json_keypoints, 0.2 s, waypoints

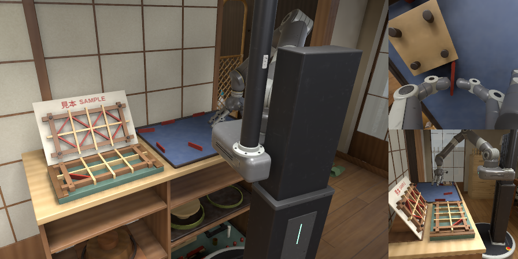R 575 -173 825, 1 4 -100, 22 97 4, 12, tips 0 -19 157, 30 125 157, 0 17 160, -30 125 156. Base. Camera -650 575 1432, 84 -36 -41, -38 -93 3
{"arm": {"points": [574.1, -177.6, 944.6, 571.3, -188.9, 824.1, 578.5, -157.6, 825.3], "thumb": [0.0, -18.8, 157.5], "index": [30.3, 124.9, 156.7], "middle": [0.0, 16.6, 160.3], "ring": [-30.3, 125.1, 156.4]}, "base": [0.0, 0.0, 0.000]}

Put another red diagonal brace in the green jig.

{"arm": {"points": [574.0, -176.9, 944.8, 572.5, -183.0, 824.5, 577.2, -163.5, 825.2], "thumb": [0.0, -12.6, 158.0], "middle": [0.0, 9.5, 160.3], "ring": [-30.3, 125.0, 156.4]}, "base": [0.1, 0.0, 0.000]}
